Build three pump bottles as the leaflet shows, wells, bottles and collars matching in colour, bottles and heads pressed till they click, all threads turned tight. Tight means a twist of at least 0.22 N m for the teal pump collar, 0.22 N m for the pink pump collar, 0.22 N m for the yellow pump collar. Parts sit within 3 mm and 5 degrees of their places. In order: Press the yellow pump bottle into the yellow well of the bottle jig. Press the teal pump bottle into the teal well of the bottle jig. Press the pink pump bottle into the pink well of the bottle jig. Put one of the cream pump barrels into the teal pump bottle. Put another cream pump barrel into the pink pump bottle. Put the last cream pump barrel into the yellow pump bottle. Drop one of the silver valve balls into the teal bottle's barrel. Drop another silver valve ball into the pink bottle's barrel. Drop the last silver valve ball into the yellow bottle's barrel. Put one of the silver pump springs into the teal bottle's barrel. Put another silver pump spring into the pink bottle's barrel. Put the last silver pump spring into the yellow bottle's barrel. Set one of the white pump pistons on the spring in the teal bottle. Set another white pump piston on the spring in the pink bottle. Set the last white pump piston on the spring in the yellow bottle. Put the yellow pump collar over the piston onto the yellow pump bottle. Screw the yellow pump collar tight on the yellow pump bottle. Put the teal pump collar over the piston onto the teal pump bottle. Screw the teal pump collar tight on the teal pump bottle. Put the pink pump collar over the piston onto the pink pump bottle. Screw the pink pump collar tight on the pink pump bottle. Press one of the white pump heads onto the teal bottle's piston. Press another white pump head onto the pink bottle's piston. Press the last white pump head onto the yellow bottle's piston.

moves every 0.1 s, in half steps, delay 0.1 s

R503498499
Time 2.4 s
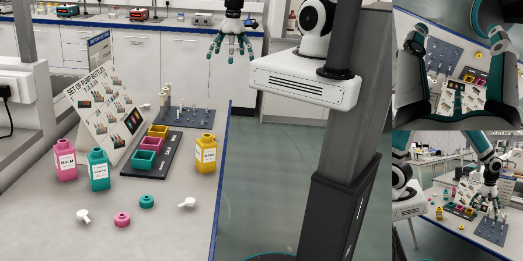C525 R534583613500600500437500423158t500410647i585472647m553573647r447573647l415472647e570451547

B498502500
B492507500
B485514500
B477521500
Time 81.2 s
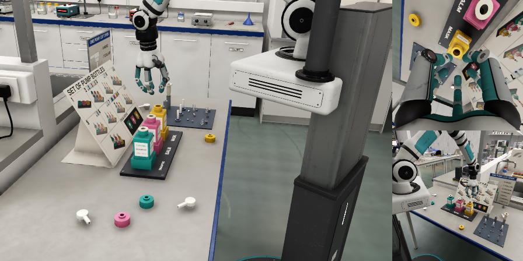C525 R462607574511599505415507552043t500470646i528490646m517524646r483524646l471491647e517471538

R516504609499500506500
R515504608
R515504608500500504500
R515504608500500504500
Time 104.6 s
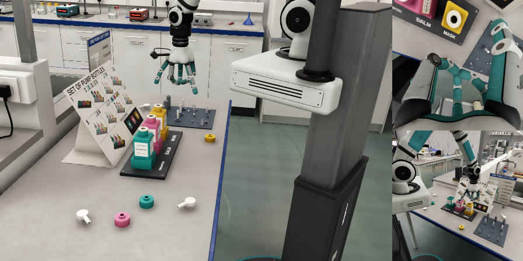C525 R484605576501600501560499580003t500491631i591471645m506507631r494508631l401468641e532460540

R459502399
R458502400
R458504400
R458504400
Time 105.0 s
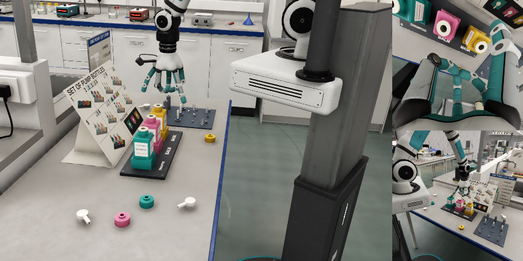C525 R474606553501600501560499580003t500491631i590471645m506507631r494508631l401468641e527460529

R458506400i499500500m485489484r513486484
R460512401
R460520406
R463530412
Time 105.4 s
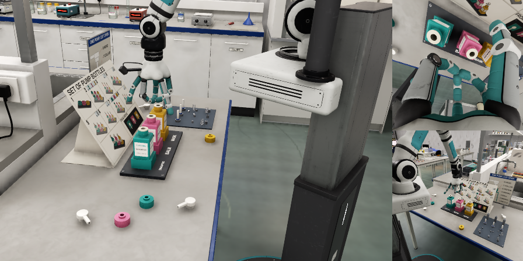C525 R465608534501600501560499580003t500491631i589471645m506507631r494508631l401468641e521462519

R473538436
R486540463
R497526485
hold
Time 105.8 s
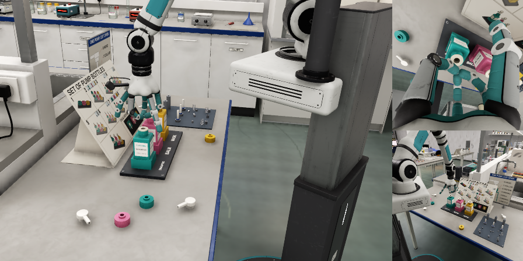C525 R458616516501600501560499580003t500491631i589471645m506507631r494508632l401468641e513468512

hold
hold
R502512501499500502500
R501524503m484490484
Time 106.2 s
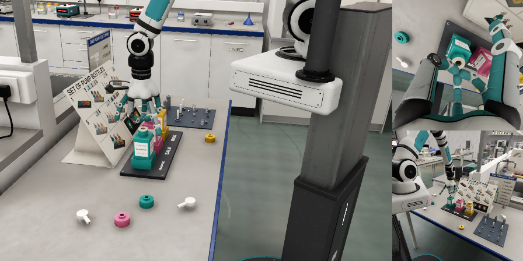C525 R458617515500600500560499580003t500491631i589471645m506507631r494508632l401468641e512469512

R503526504
R504522502t500512489m490490489r511489488
R504512500t500504496m495497496r504496496l499500500
R503502499t500499500m499500500r500499500
